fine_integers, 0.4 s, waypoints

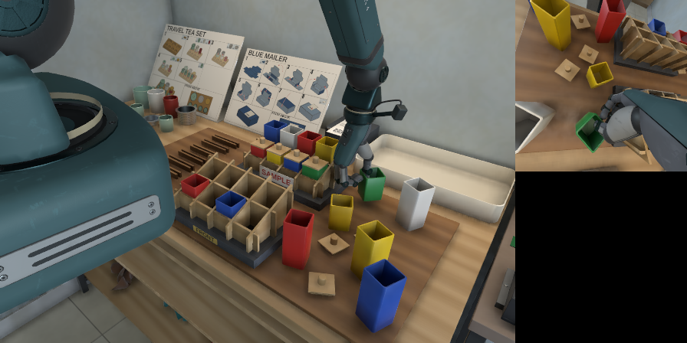R 661 23 78, 53 -29 -80, -70 39 -60, 0, tips 19 54 119, 23 64 102, 4 65 109. Base. Camera 19 -326 498, 57 64 -51, 75 -67 0
66064,2342,7758,-13734,23298,-7816,0,1888,5355,11854,2307,6379,10204,405,6525,10878,0,0,0

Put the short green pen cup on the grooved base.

66067,2352,9046,-13732,23311,-7792,0,1991,6491,11205,2294,6187,10187,409,6330,10871,0,1,0
